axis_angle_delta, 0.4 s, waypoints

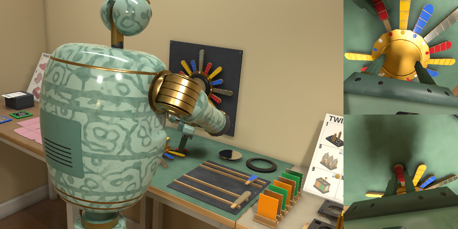R 512 41 18, -15 22 -96, -82 -57 0, 19. L 443 142 28, 1 1 -100, -100 -4 -1, 80. Base. Camera -728 -812 667, 76 56 -31, 60 -80 5

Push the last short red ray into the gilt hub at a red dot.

right position: -1.3 1.8 0.0; gripper: 0.0
left position: 0.0 0.0 0.0; rotation: -0.02 0.08 -1.00 0.4; gripper: 8.8
